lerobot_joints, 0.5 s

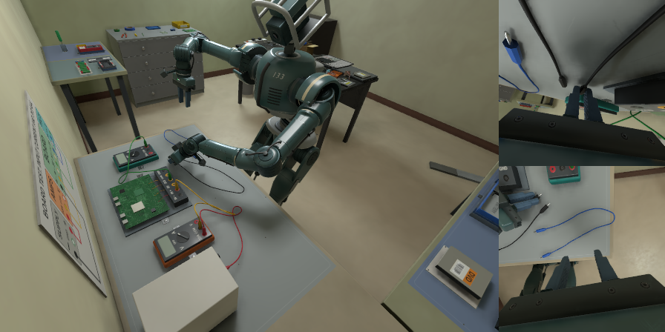R joints 105 67 -93 124 -84 91 -132, 385 -262 199, 10 2 -99, 16 -99 0, 46. L joints 65 15 -87 81 -119 38 8, 531 -108 25, 34 -62 -71, 88 47 1, 10. Torso joints 366. Base. Camera 741 715 709, -46 -59 -66, -82 57 6
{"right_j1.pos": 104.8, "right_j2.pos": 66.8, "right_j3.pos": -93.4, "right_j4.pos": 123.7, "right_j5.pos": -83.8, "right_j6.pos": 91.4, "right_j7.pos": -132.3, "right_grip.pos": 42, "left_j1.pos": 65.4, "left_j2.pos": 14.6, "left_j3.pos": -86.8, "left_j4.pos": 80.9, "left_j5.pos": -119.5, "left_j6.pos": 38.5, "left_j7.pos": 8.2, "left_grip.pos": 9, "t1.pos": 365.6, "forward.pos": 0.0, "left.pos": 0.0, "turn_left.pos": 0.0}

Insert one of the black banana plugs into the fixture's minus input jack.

{"right_j1.pos": 104.8, "right_j2.pos": 66.8, "right_j3.pos": -93.4, "right_j4.pos": 123.7, "right_j5.pos": -83.8, "right_j6.pos": 91.4, "right_j7.pos": -132.3, "right_grip.pos": 42, "left_j1.pos": 79.1, "left_j2.pos": 20.9, "left_j3.pos": -89.2, "left_j4.pos": 92.2, "left_j5.pos": -119.1, "left_j6.pos": 48.9, "left_j7.pos": -6.6, "left_grip.pos": 0, "t1.pos": 365.7, "forward.pos": -0.1, "left.pos": 0.2, "turn_left.pos": 0.0}
